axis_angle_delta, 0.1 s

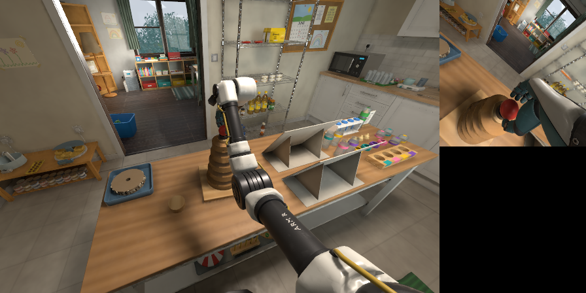R 656 -261 346, 0 0 -100, 99 10 0, 52, tips 15 14 124, 21 81 126, 4 80 125, -13 81 121, -27 83 109. Base. Head -20 36. Camera 83 -33 706, 75 -28 -60, -34 -94 0

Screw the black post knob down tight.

position: -0.1 0.0 -1.3; rotation: 0.00 0.00 1.00 19.0; gripper: 5.2; thumb: 0.0 -0.1 0.0; index: 0.0 0.0 0.0; ring: 0.0 0.0 0.0; little: 0.0 0.0 0.0
base: 0.0 0.0 0.0
